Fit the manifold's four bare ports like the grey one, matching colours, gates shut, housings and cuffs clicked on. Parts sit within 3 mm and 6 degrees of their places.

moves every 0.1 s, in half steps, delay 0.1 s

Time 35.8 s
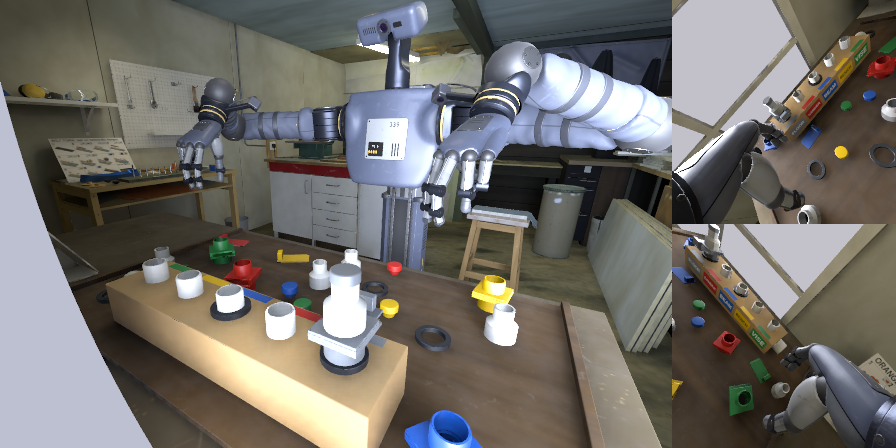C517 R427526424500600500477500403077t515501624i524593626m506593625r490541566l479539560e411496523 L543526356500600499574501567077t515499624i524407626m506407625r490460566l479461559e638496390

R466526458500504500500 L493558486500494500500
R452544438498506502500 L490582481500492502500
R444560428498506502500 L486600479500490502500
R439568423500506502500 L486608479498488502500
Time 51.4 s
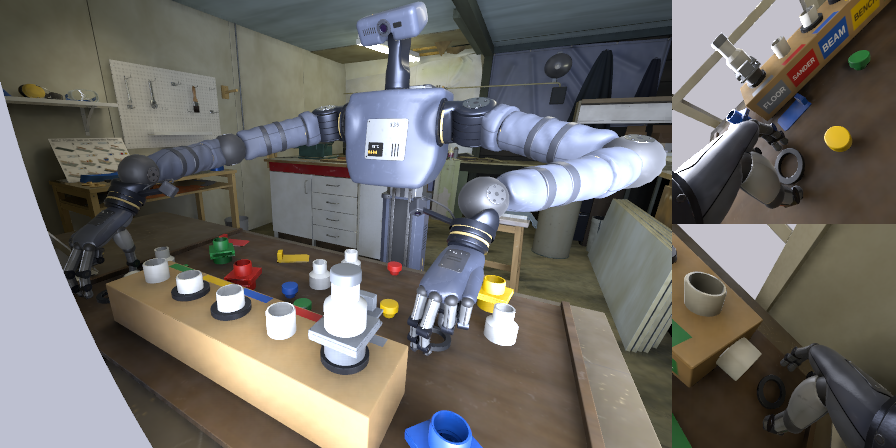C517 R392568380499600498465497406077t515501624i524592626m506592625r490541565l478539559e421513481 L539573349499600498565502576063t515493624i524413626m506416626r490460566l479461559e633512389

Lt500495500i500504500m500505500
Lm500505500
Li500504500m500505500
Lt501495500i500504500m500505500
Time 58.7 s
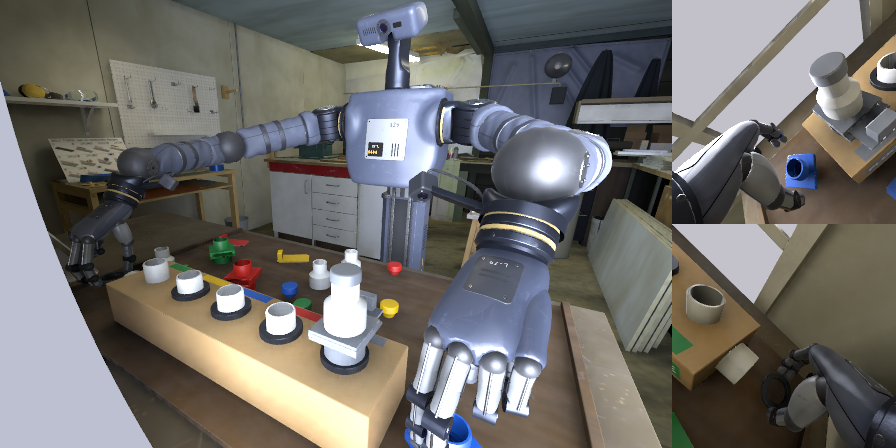C517 R393562380499600498465497406048t514511624i524574625m506573625r490541561l479540556e420510481 L527556301500600500565500576076t515499624i523408626m507408625r490460566l479460560e598510377

R555406473i500496499r500501497l500501498
R580424460
R596450453
R599482452
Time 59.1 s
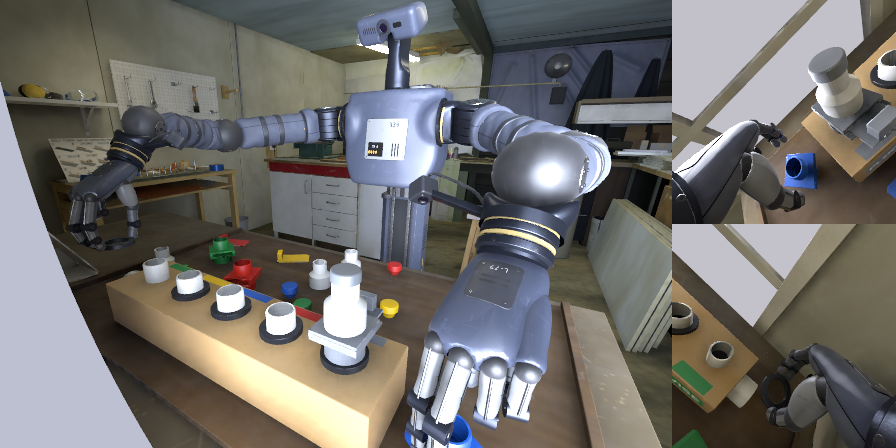C517 R402545375499600497465497406048t514511624i524574625m506573625r490541558l478541554e420502478 L527557301500600500565500576076t515499624i523408626m507408625r490460566l479460560e598510377

R589506456
R566520469
R541522480 L500500502
R518518492
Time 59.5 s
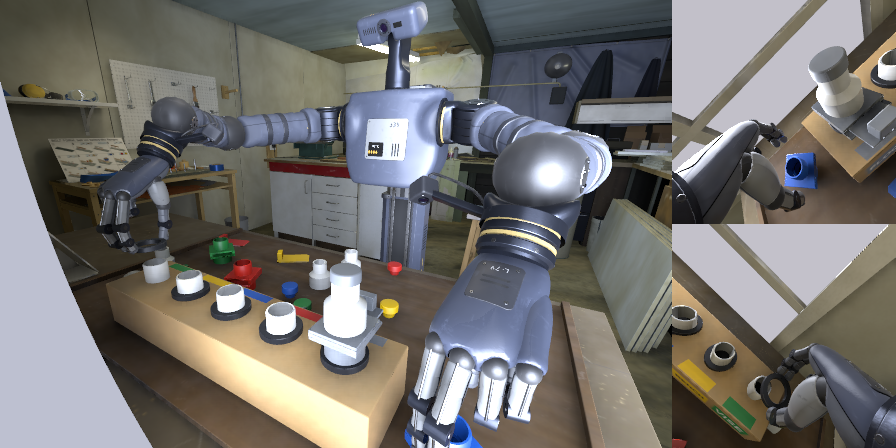C517 R423542365499600498465498406048t515511624i524574625m506573625r490542558l478541553e425501469 L527557301500600500565500576076t515499624i523408626m507408625r490460566l479460560e598510377

R507512497
hold
hold
hold
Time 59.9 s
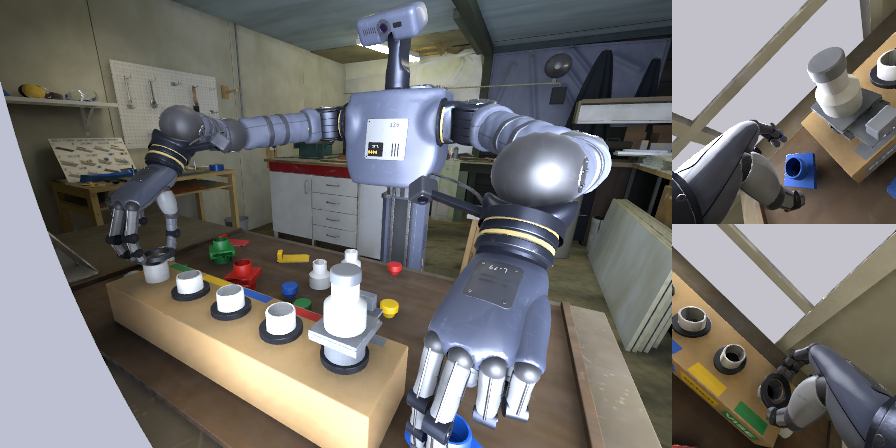C517 R426545364499600498465498406048t515511624i524574625m506573625r490542558l478541553e426503468 L527557301500600499565500576076t515499624i523408626m507408625r490460566l479460560e598510377

hold
R497502495 L500500500t500495500i500503500m500504500
R496506491502500498500 L500502500t500494500i500509500m500505500
R497510493 Lt500494500m500505500
R501512496500500500500 Lt500494500i500504499m500505500
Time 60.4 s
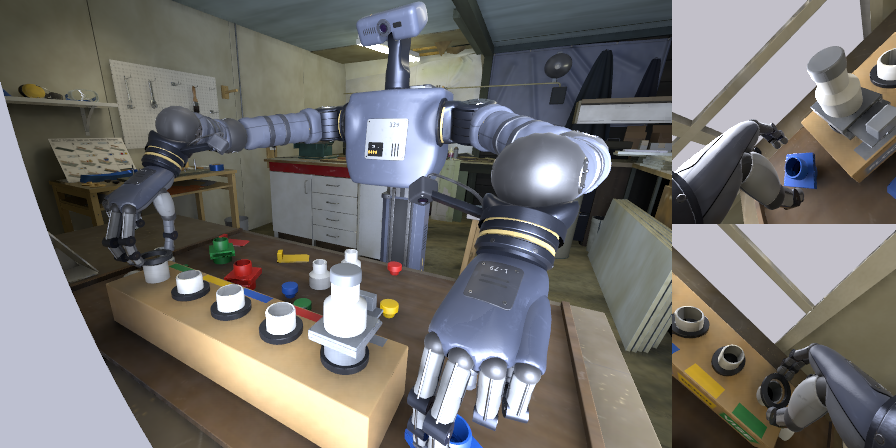C517 R425546363500600499465499406048t515511624i524574625m506573625r490542558l478541553e427503467 L527557301500600500565500576067t515495624i523414626m507412625r490460566l479460560e598510377

R502512500 Lt500499500i500499499m500501500
R502514502 Lt500495500i500502500m500502500r500500499l500500499
R500520500 Lt500498500i500501500m500503500r499500500l500501500
R498528498t501508499m500498500r500501499l501500499 Lt500496500i500503500m500502500r500500499
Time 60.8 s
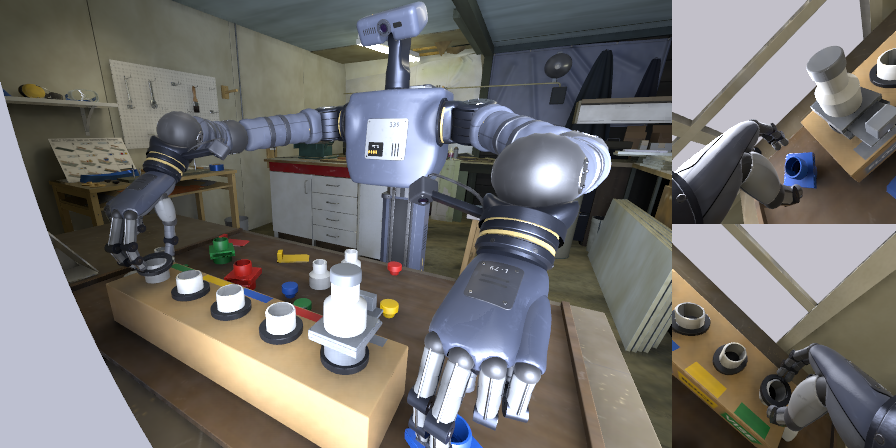C517 R426548363500600498465498406043t515513624i524571624m506570624r490542558l478541553e427504467 L527557301500600499565500576061t515491624i523416625m506414625r490460566l479460559e598510377

R499530496 Lt500500501i501500500m500502500r500500501
R498532498 Lt500501500
R498534500 Lt500501500i500499500
R498536500
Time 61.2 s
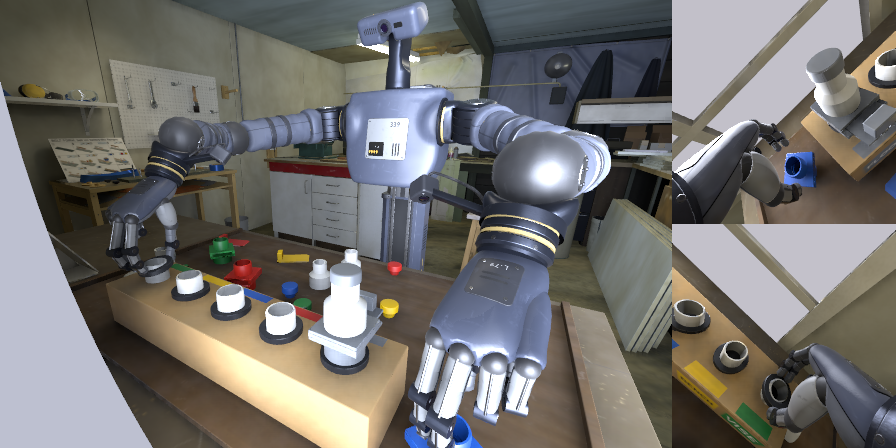C517 R426550363499600497465497406043t515511624i524570624m506568623r490542557l479541552e427505467 L528556302500600499565501576057t515489625i524417625m506417625r490460567l479461560e598510377

Lr500500499
L497504495
hold
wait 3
L495506493
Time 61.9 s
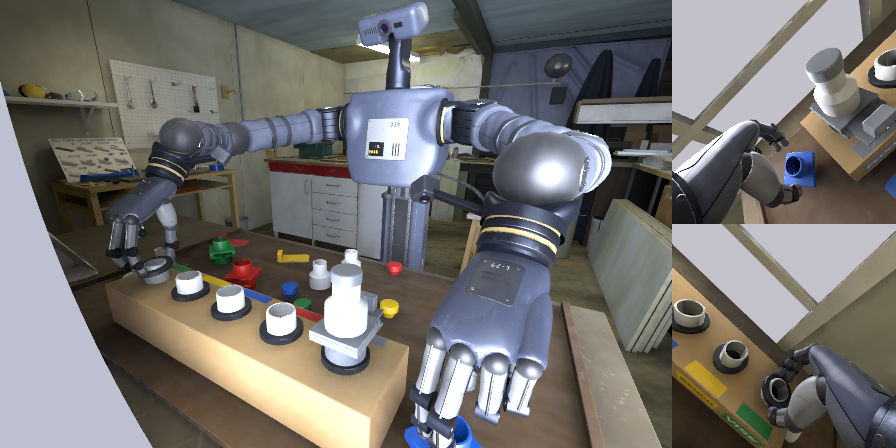C517 R426550363499600496465496406043t515512624i524571624m506569623r490542557l479541552e427505467 L528556302500600499565501576058t515489624i524417625m506417625r490460566l479461560e598510377

L494508490
hold
hold
hold
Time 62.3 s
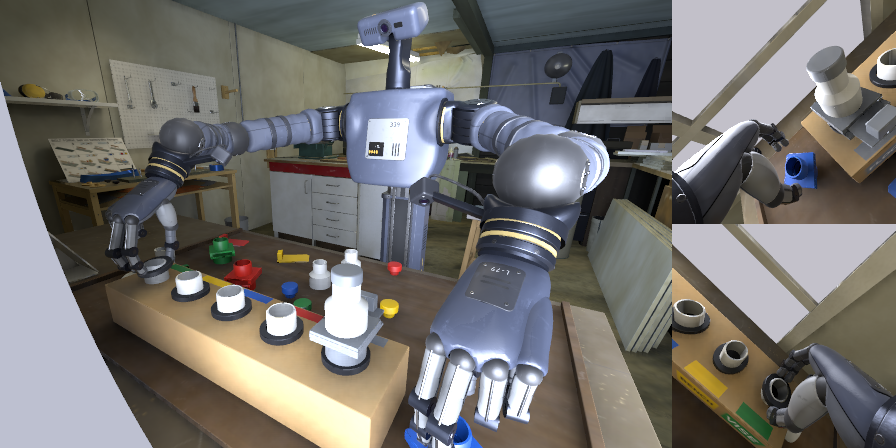C517 R426550362499600496465496406043t515512624i524571624m506569623r490542557l479541552e427505467 L527557301500600499565501576058t515489624i524417625m506417625r490460566l479461560e597511377

R500518502502500498500
R500504502498500502500
R500504502493500505500 L497502497
R500506502486500507500 L498500500
R501508504483500511500
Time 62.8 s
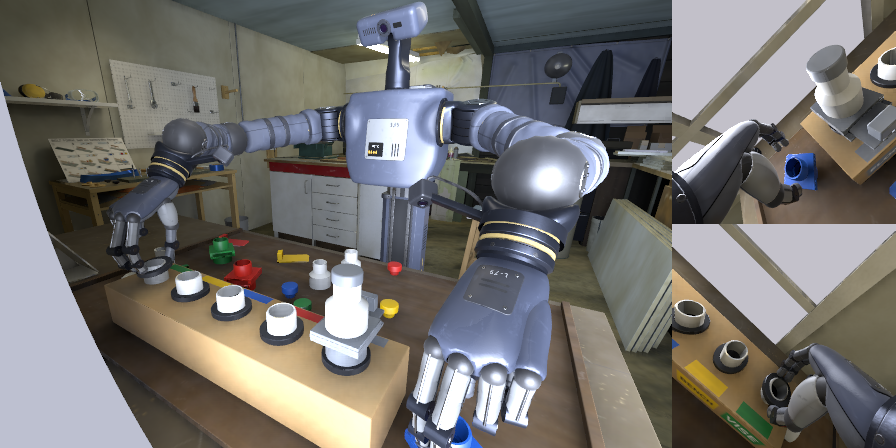C517 R426550363498600494465494406042t515513624i524571624m506570624r490542557l479541552e426505469 L527557301500600499565500576058t515489624i524417625m506417625r490460566l479461560e597511377

R501508504483500511500
R502508502484500509500t500508500i500497501m500498500
R502508502486500509500t500507500m500497500
R502506500490500506500i499497500
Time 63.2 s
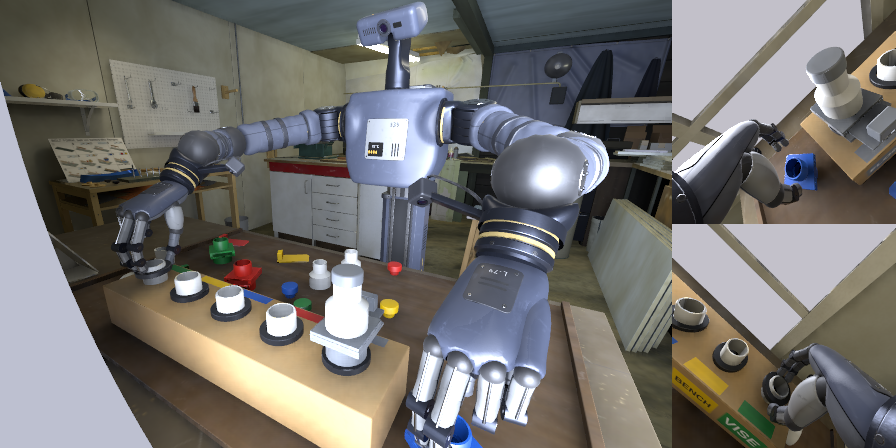C517 R426551363491598482466480408039t515516624i524571624m506569625r490542557l479541552e423508474 L527557301500600499565500576058t515489624i524417625m506417625r490460566l479461560e597510377

hold
Ri499496499
hold
Rt501505499i500498499m500498499 L500502500t500496500i500505500m500504500
R500502502t500502500i500499500m500499500 L500512500t500495500m500505500
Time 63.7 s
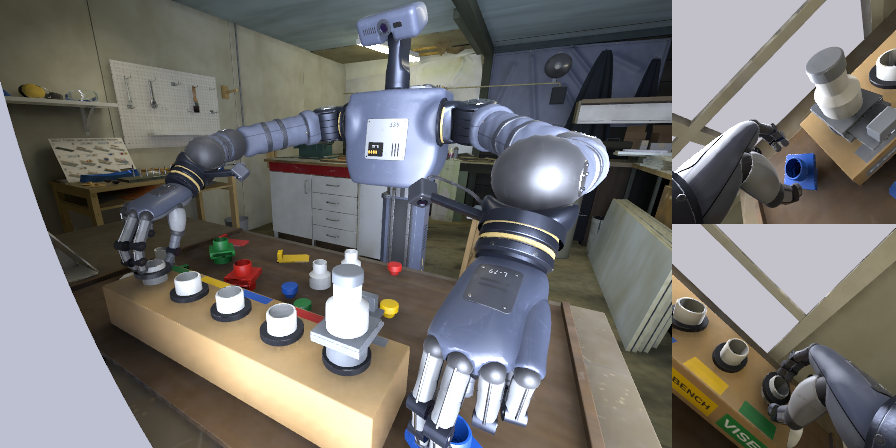C517 R426551363487596476467474409039t515516624i523571625m506569625r490542557l479541552e422509476 L527557301500600499565500576058t515489624i524417625m506417625r490460566l479461560e597510377

R500500502t500499500i500501500m500501500 L500522500t500495500i500505500m500505500
Rt500497500i500502500m500502500 L500528500t500496500i500505500m500505500
R500498500t500496500i500503500m500503500 L500526500t500496500i500505500m500505500
R500488500t500495500i500504500m500504500 L500522500t500496500i500504500m500505500
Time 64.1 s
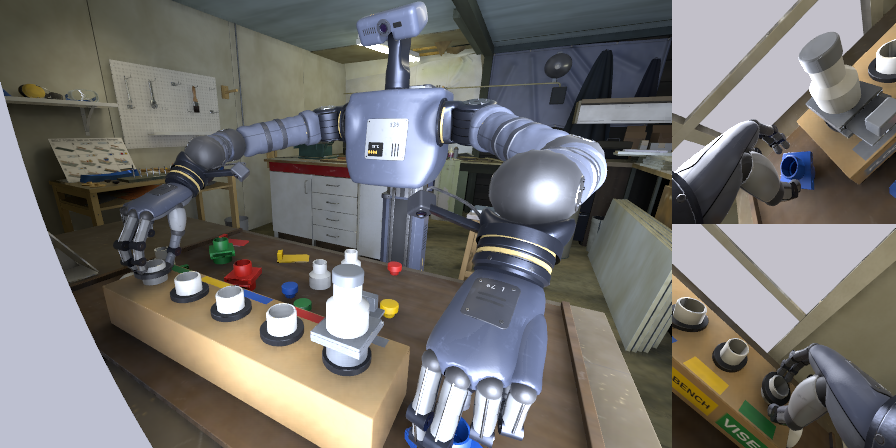C517 R426551363488596477467474409041t514515624i524572625m506570625r490542557l479541552e422509476 L527560301500600500565500576048t515485624i524422625m506422625r490460566l479461560e597512378

R500474500t500492500i500511500m500514500r500499504l500499503 L500514500t500496500i500504500m500505500
R500462502t501496500i500510500 L502506500t500496500i500504500m500505500
R499458504500504498500r500499503 Lt500496500i500504500m500505500
R502468519502518498500r500498504l500500502 L500500500t500496500i500504500m500505500
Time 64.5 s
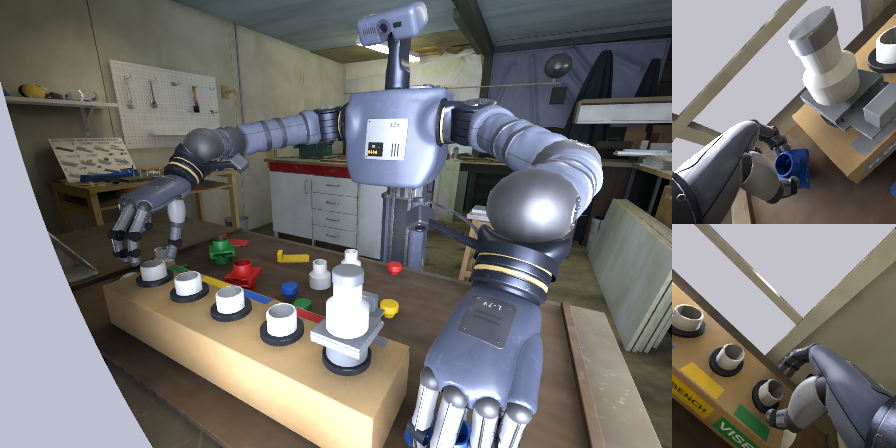C517 R426546363488596477467474409060t515508624i524582625m506582625r490541560l478540554e422507476 L527565301500600500565500576036t515480624i524428625m506429625r490460566l479461560e596514378

R504486538505536497500t500501500i500501500e500500502 Lt500495500i500504500m500505500e498494498
R506500559507556495500r500499503l500500502e502510500 Lt499500500i500504500m500499500
R507508573508570493500r500500502e506510493 Li500501501
R508512577506576493500l500500502e506506491 L500492500t501485497i499505499m500507498r500499499l500499499
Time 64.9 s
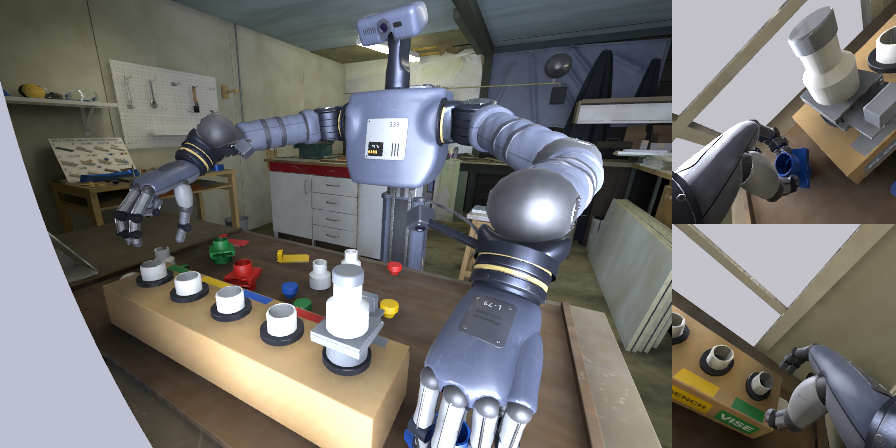C517 R426542371485597483444478420061t515509624i524585625m506585625r490539564l478540557e422506476 L527564301500600499565500576032t515479625i524432625m506432626r490460566l479461560e596513378

R507516579506576491500r500501502e507496485 L503482505t503472492i498510497m499514495r500500497l501500497
R507518581506578489500e503472486 L515476524500496500500t503473492i498511496l501500497
R506518583505578489500e501454486 L531476548500492500500t503474492i499512496m499514495r500500497l501499497
R506518585502578490500l501499501e500452490 L548482572500486500500t502473491i499513496m500515494r500500497l501500497
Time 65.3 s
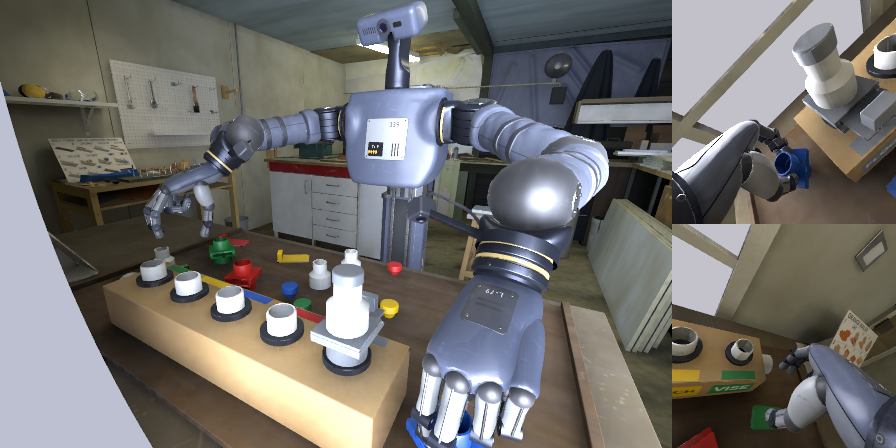C517 R427545389486599495409485462061t515509624i524585625m506585625r490540566l478540558e422505474 L528561302500600499564500577028t515476624i523433625m506432625r490460564l479461557e600512378

R506520585502578490500e499456496 L559486587500484500500t503470490i499515496m500517494r500500497l500500498
R504522585500578490500e498456498 L562494593502484500500t503466488i498516495m500518493r500500497l500500498
R504524583498576489500e497458505 L560500593502484500500t503465486i497517494m499519492r500500497l500500498e553496518
R504524577498570489500e494464511 L550506581502486500500l500499498e571490532
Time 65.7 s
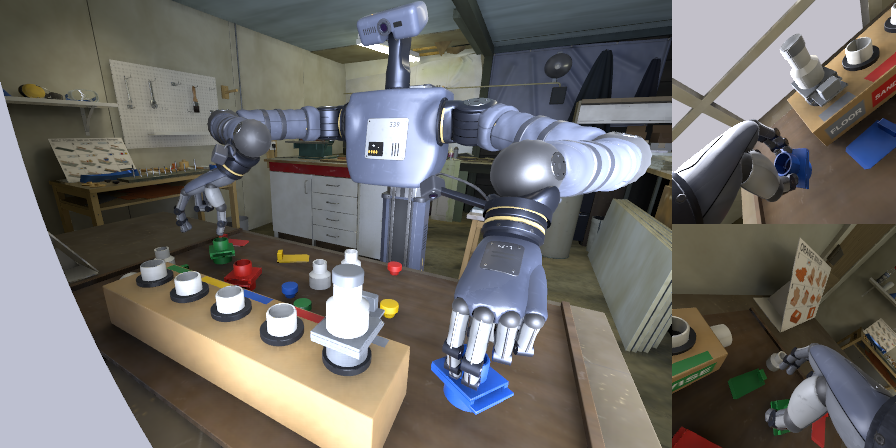C517 R429550407493600501402493518061t515509624i524585625m506585625r490540566l479539559e422495473 L540559320500600499555501583028t515476624i524434625m506433626r490460560l479461554e622510383

R502526566498560491500e493470515 L542510562500490500500r500499498l500499498
R501524549497546493500e495474511 L528518541500494500500
R501518531499532496500e499476506 L514518521502496500500
R500514518500518498500e499488504 L506520510t503472491i499513496m500515494r499499499l500499499
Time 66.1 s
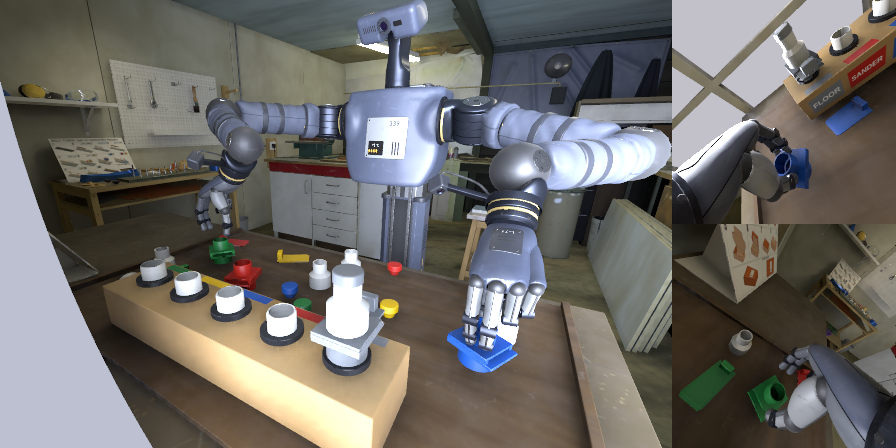C517 R430555421499600500419499559061t515509624i524585625m506585625r490540566l479539559e420488476 L548561334500600498548501587027t515475624i523433625m506433626r490460558l479460552e634509389

R500508508e500492502 L500514500t502475492i499512496m500514494
Re500496500 L498512500r500499499l500499499
L500508500r500498499
hold
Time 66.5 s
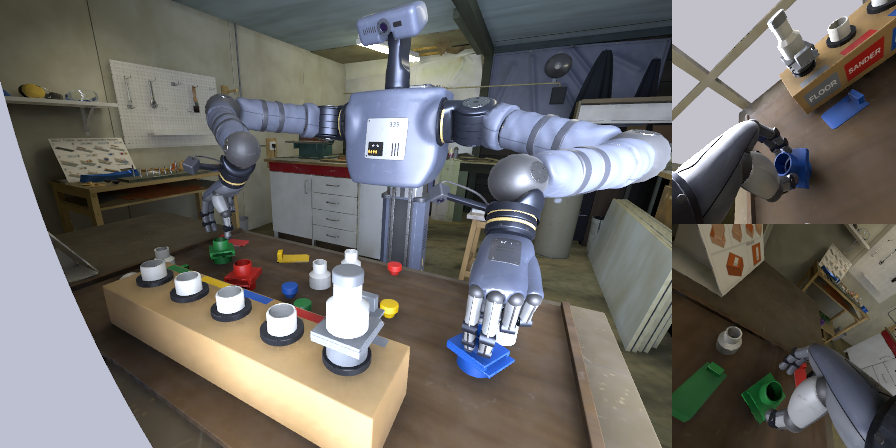C517 R430557423499600500424500565061t515509624i524585625m506585625r490540566l479539559e420486477 L549564335500600500548500588028t515476624i524434625m506433626r490459557l478459551e634510390

hold
hold
R502512498t500506500i500495500m500495500e503500495 L500500500t501487497i499506499m500507498
R502522498e506496489 Lt500499500i500500501m500501500
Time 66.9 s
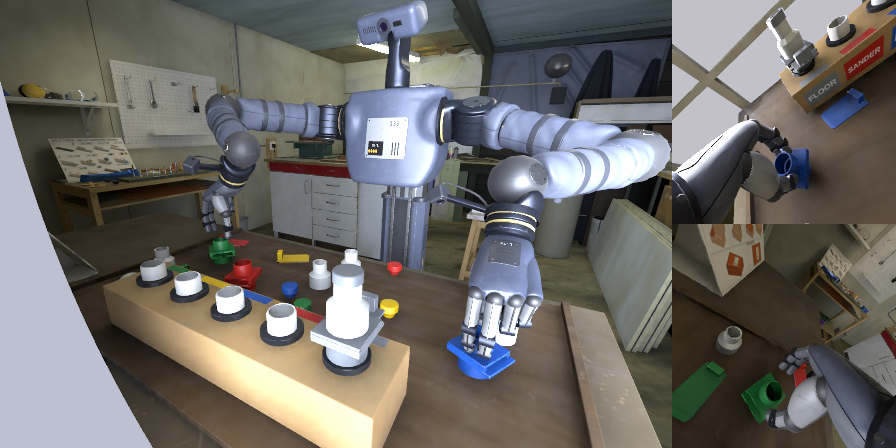C517 R430557424500600500424500565061t515509624i524585625m506585625r490540566l479539559e420486477 L549565335500600500548500588028t515476624i524434625m506433625r490457556l478458551e634510390

R500528498i500495500m500495500e506494489 Lt500501500i500498500m500499500
R500528500t500504500i500495500m500495500e504502493 Lt500502500i500497500m500497500
R500524500t500504500i500495500m500495500e500508498 L500500500t500503500i500496500m500496500
R500516500i500495500m500495500e500508498 Lt500507500i500492500m500492500r500501502l500501501
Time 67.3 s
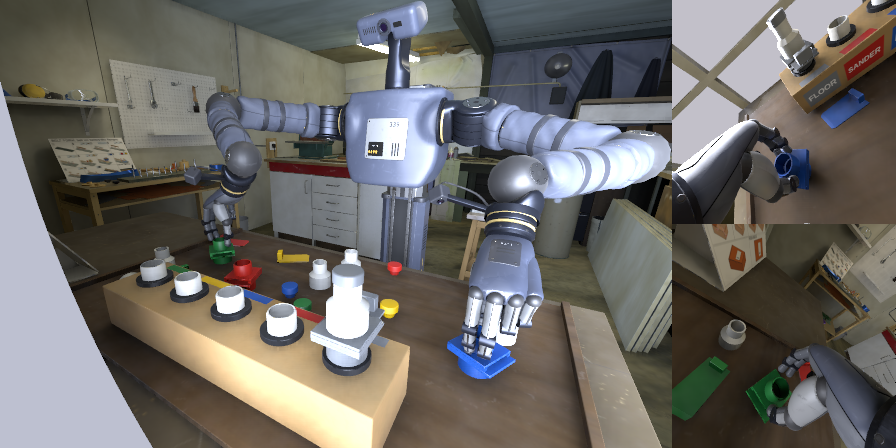C517 R430562423499600500424499565051t515514624i524579625m506580625r490540566l479539559e422486475 L549564335500600500548500588032t515479625i524432625m506432626r490457556l478458551e635510390

R500508500t500504500i500495500m500495500 Lt500512500i500487500m500487500r500500504l501502505
Rt500504500i500495500m500495500 L500498500t500509500r500501503l500501504
Rt500504500i500495500m500495500 L500488500t500505500r500502506l501502504
Rt500504500i500495500m500495500 L500476502t500501500l500501504
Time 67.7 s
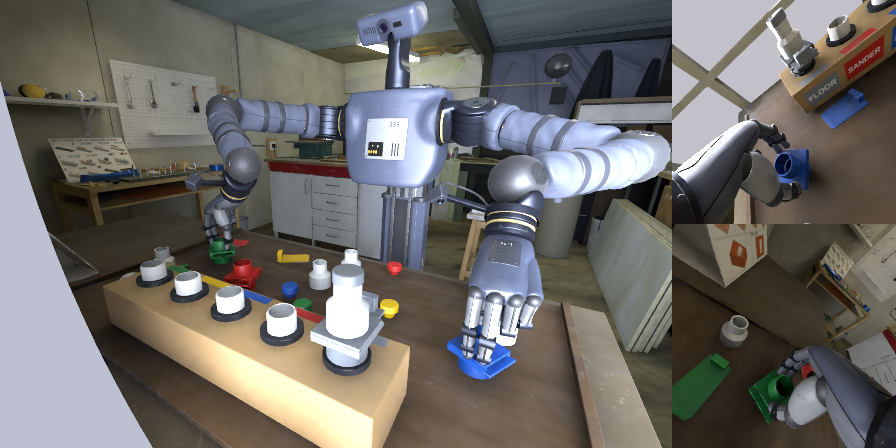C517 R430565423500600500424499565038t515519624i524572625m506573625r490540566l479539559e422487474 L549564335500600500548500588055t515489625i524419625m506419626r490458559l478460554e635510390

Rt500504500i500495500m500495500 L493468505500504500500r500500504l501501504
Rt500504500i500495500m500495500 L483466511500510500500t500499500r500500502
Rt500506499i500497499m500497499 L456472525500522500500r500500502
R500498500t501520495i499492497m500492496r500500497l500500498 L428478540500538500500l500500501
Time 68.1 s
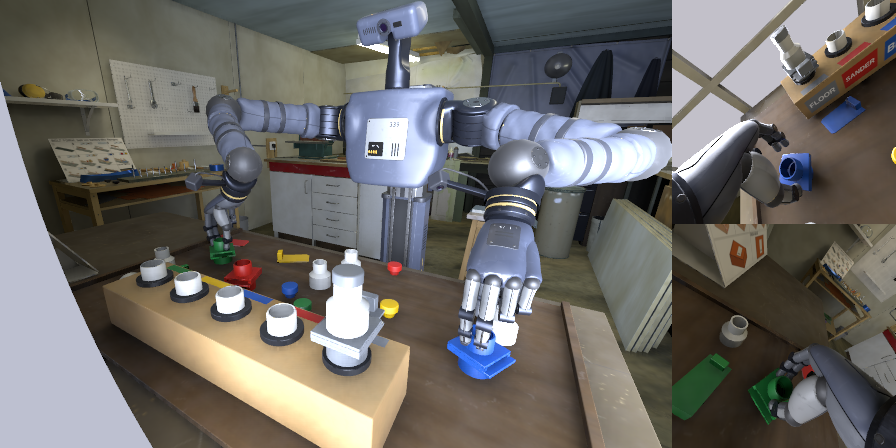C517 R430564423500600500424500565031t515522625i524567626m506568626r490540566l479539559e422487474 L547558336500600500551500586058t515490625i524418625m506417625r490459564l479461559e634508389

R500488500t503532489i498486495m499487494 L409482552500550500500
R498474498500496500500t504535487i498484495m499484493r500500497l501500497 L397484559500554500500r500500501
R498460481500480500500i498483495m499483493r500500497 L394486563500556500500e435504471
R496450462500460500500r500500497l501501498 L394488563500558500500e426502472
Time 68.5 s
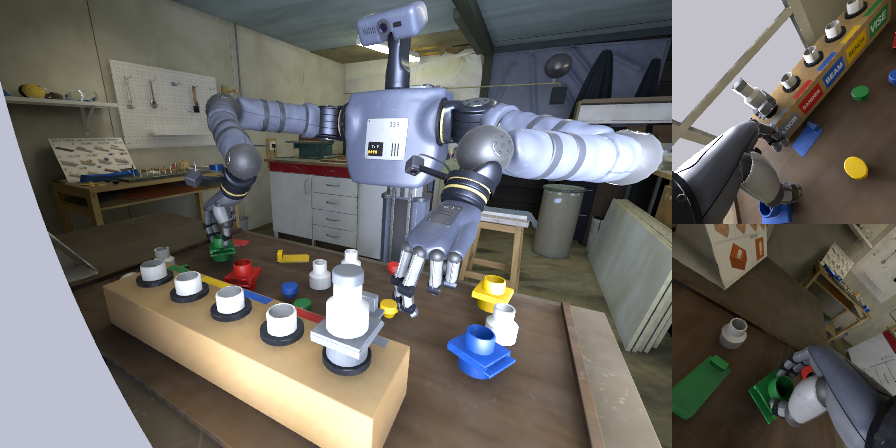C517 R430562423500600500423500564028t515525624i524566625m506567625r490540564l479539557e422486475 L529554346500600500576500564057t515489625i524418625m506417625r490459566l479461559e625510385

R496444442500440500500r500500497l500500498 L395492561500558500500e420504474
R495446427500424500500r500500497l500500498 L393494560500558502500
R495450421500416500500 L393492560500558502500
R495454419500414500500r500501497l500501498 L394494563500558500500
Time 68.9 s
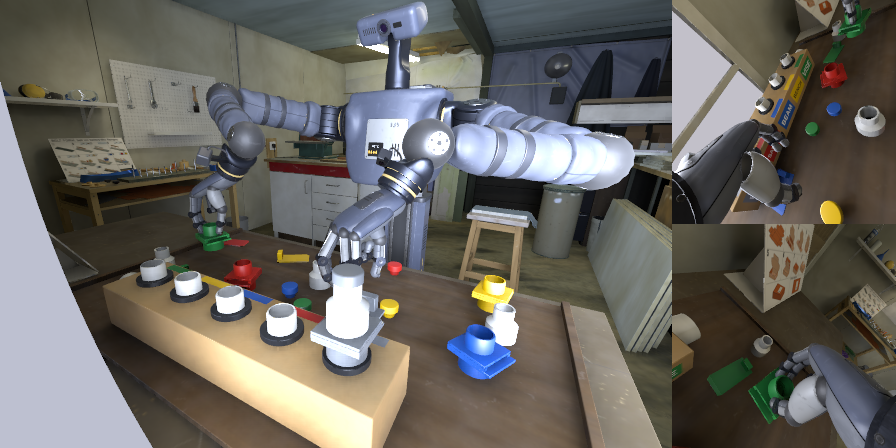C517 R429551411500600500404500527027t515525624i524566625m506567625r490540560l479540554e423479474 L505552359500600500597500526057t515489625i524418625m506417625r490460566l479461559e607511379

R493456419498414500500 L394496563500558500500
R492460416498414500500 L392498562500558502500
R494464417498412500500r499501498l500501498 L392500562500558502500
R493468419498412500500 L395504561500556500500e371498527
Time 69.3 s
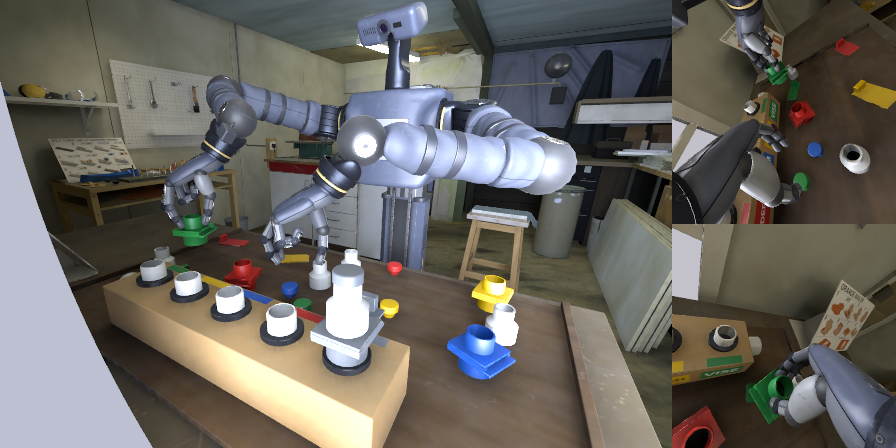C517 R428541393500600500407500464027t515525624i524566625m506567625r491541558l479541552e423475476 L482551373500600500598500482057t515489625i524418625m506417625r490460566l479461559e583513378

R491472418498414500500 L402510556500554500500e377490537
R493478421498416500500r500502499 L411514550500548502500
R494484425498420500500 L434516539500536502500
R495490429498426500500 L456518525500526502500
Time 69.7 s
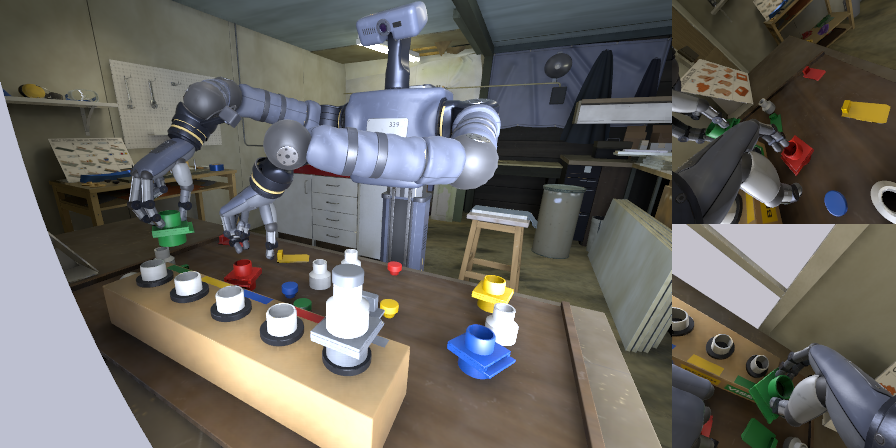C517 R427535376500600501448501415027t515525624i524566625m506567625r490542556l478541551e423477475 L460553385500600500584500445057t515489625i524418625m506417625r490460566l479461559e555512385

R498500444498442500500 L477516513500514502500
R498510461498460500500 L490514506500506500500
R498514479498478500500
R499510494e501520496 L500502500
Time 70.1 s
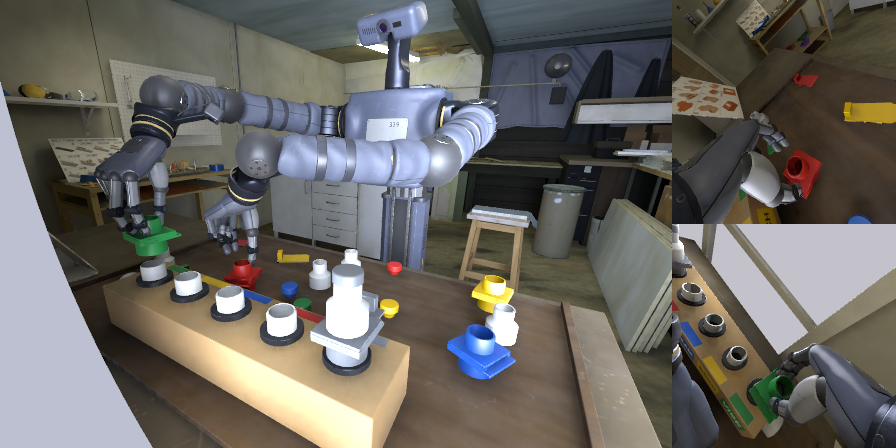C517 R426534364500600500486500401027t515525624i524566625m506567625r490543555l478541551e426484468 L454556389499600501576501435057t515489625i524418625m506417625r490460566l479461559e545512391

R500506500e498514498
hold
hold
hold
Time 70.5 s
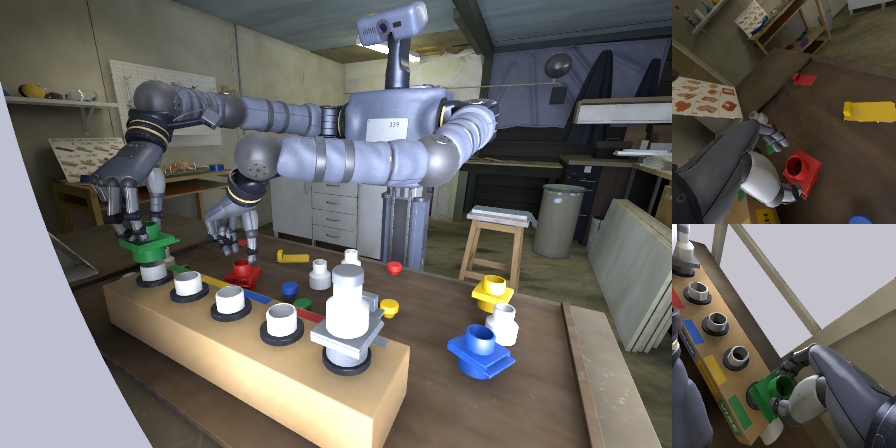C517 R426536363500600500493500400027t515525624i524566625m506567625r490543555l478541551e427486467 L453557389500600501576501435057t515489625i524418625m506417625r490460566l479461559e545512391

hold
hold
L502498502
L503496505
L503496505
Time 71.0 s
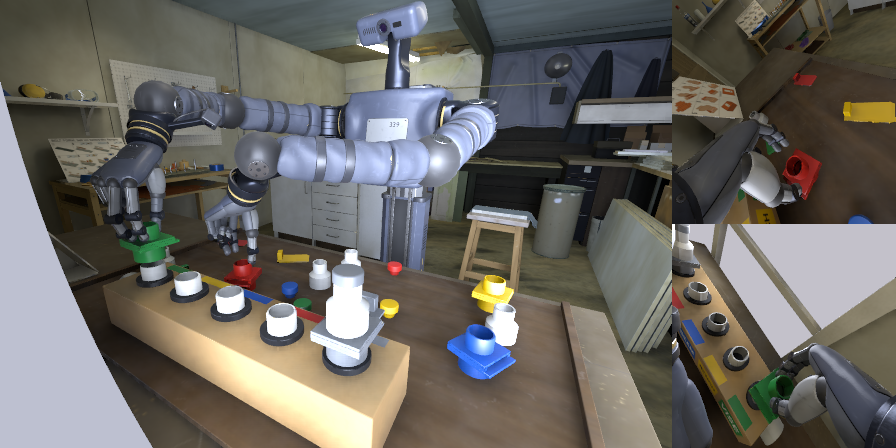C517 R426536363500600499492499400027t515525624i524566625m506567625r490543555l478541551e427486467 L454557389500600501576501435057t515489625i524418625m506417625r490460566l479461559e545512391

hold
Ri497482494
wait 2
R500500500500500498500
R500502500e500512502
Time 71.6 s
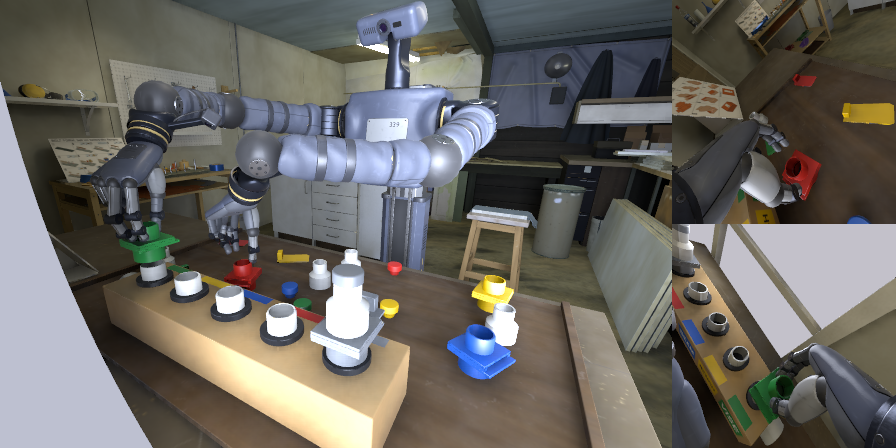C517 R426536363500600499492499400027t515525624i524566625m506567625r490543555l478541551e426486467 L454557389500600501576501435057t515489625i524418625m506417625r490460566l479461559e546512391

Re500512502
hold
hold
hold
